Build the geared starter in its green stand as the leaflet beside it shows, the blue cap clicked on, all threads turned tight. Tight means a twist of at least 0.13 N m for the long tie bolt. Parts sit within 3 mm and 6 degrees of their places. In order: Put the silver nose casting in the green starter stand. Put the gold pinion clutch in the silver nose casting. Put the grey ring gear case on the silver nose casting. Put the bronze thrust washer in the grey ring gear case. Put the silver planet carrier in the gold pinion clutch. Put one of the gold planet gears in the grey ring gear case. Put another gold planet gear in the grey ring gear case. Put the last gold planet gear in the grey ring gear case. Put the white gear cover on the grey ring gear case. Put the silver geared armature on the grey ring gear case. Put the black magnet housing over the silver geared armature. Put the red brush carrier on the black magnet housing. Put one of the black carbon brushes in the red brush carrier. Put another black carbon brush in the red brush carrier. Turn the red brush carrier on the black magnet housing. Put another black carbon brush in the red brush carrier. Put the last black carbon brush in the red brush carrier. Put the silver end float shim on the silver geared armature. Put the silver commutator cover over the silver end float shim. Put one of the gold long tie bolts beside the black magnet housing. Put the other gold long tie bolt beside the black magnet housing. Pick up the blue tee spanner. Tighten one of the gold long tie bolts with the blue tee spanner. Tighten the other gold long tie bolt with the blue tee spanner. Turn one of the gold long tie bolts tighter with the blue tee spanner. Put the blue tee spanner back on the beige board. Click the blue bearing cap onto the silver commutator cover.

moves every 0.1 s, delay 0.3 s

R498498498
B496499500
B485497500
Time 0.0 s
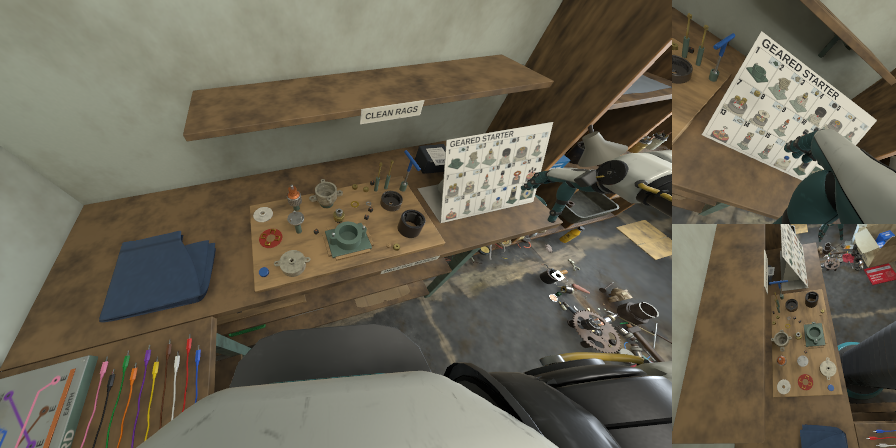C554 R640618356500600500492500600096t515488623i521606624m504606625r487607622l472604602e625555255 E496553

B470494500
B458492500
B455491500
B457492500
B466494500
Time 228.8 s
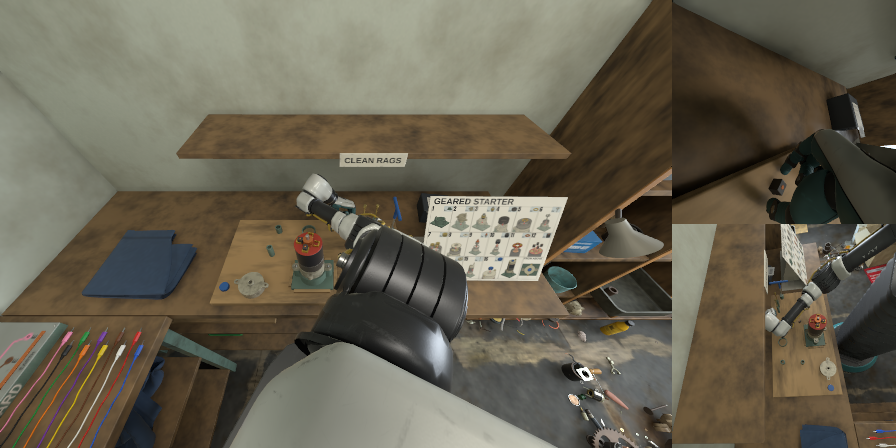C550 R509676402515593466580509559017t515526625i515571625m506544572r490541564l479539559e520611333 E435549

R500485499m500500501r500499501
R500491499
hold
hold
hold
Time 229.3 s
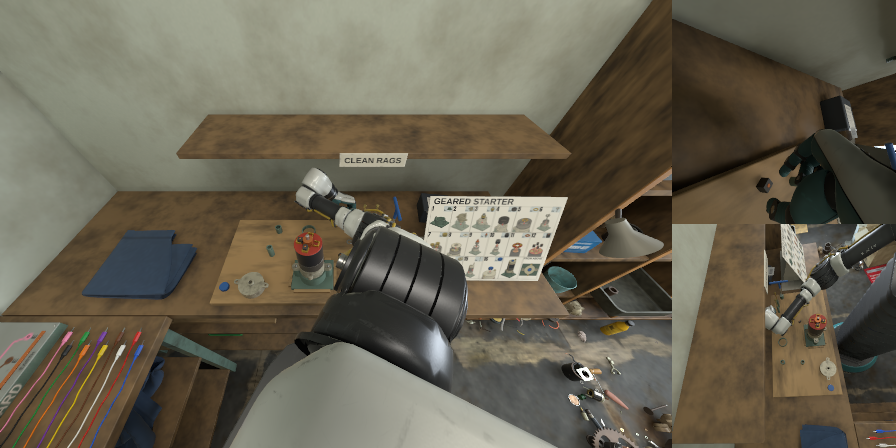C550 R509669402515593466580509559016t515526625i515569626m507544574r490540566l478539560e524609334 E435549

R496496498497493501500t500489500i500510500
R493495496495485503500t500477500i500522500
R491495495494481504500t500477500i500522500
R490495494494481504500t500485499i500514499
R487495493494482504500
R486495492494482503500
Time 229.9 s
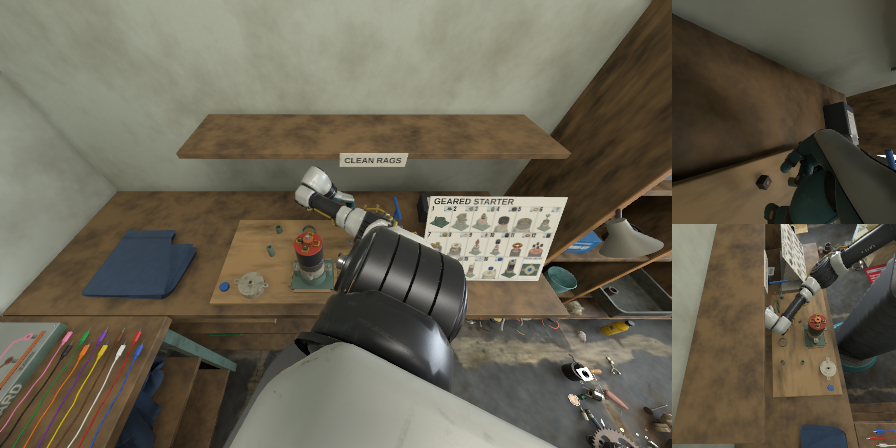C550 R507668402516592464574513566031t515515625i515579626m506544574r490540566l478539560e526608334 E435549

R486495492494481503500
R486495491494481504500
R485495490495481504500
R485495488495481503500
R483494488495481503500
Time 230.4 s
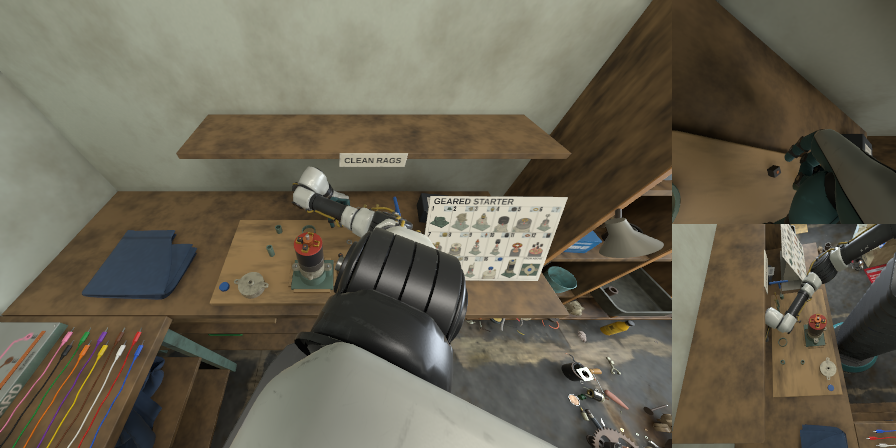C550 R501666398524589461544526586053t515500624i515593625m506544574r490540566l478539560e532607334 E435549

R482492488495481504500
R479491488496481505500
R478489487497482505500
R474487487497482505500
R472485488497482506500
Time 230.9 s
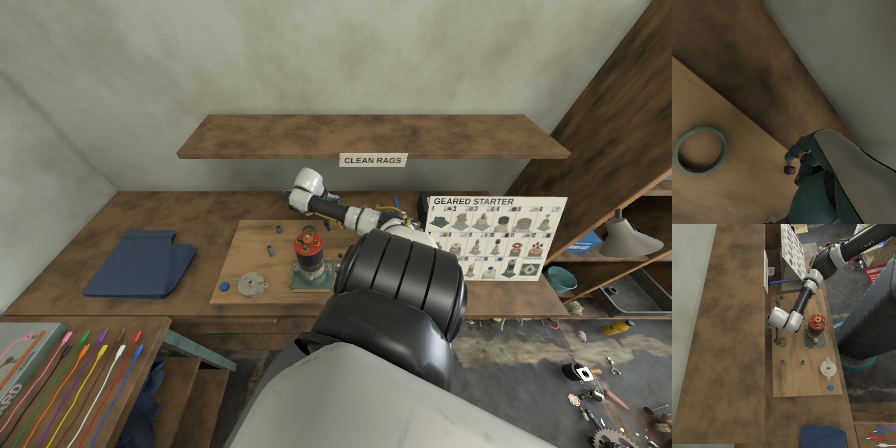C550 R493663393531587463512535593053t515500624i515593625m506544574r490540566l478539560e536606334 E435549

R470483487498481507500
R469481487499481507500
R469480486500482507500
R468479486500482508500
R469478485500482508500
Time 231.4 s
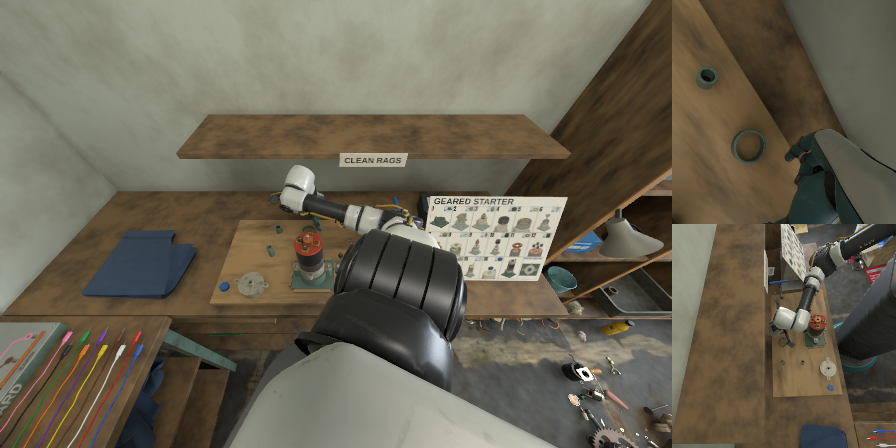C550 R481658388534589469482539590053t515500624i515593625m506544574r490540566l478539560e537605334 E435549

R470477484500481507500
R471477483501481507500
R472477482502482507500
R474476481502482507500
R474475480502481507500
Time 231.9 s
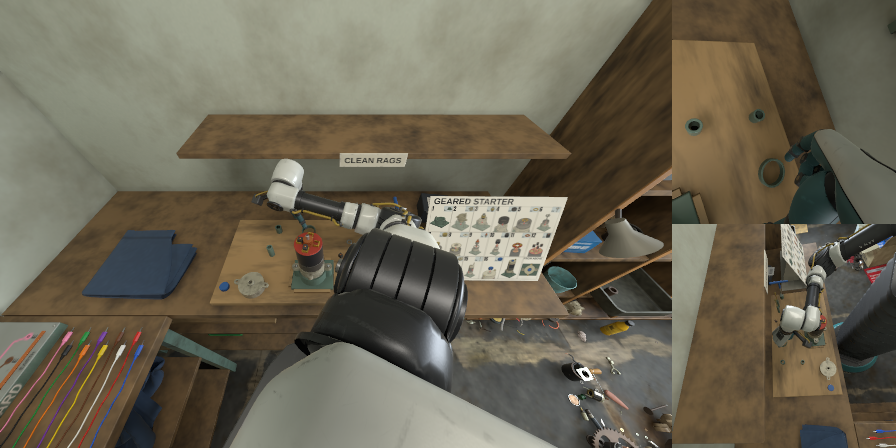C550 R466648381531593480449534579053t515500624i515593625m506544574r490540566l478539560e535605335 E435549

R476475480503481507500
R477475479503482507500
R478475478503482506500
R479475478504482506500
R480475477505482507500
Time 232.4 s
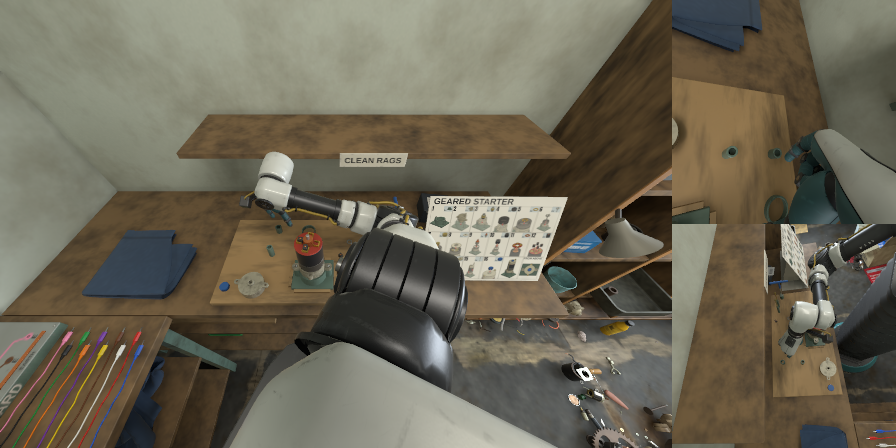C550 R452636372523597494421522557053t515500624i515593625m506544574r490540566l478539560e534604337 E435549

R482475476505482507500
R483474476506482506500
R485475476506483506500
R487477478506485506500
R490481481505487505500
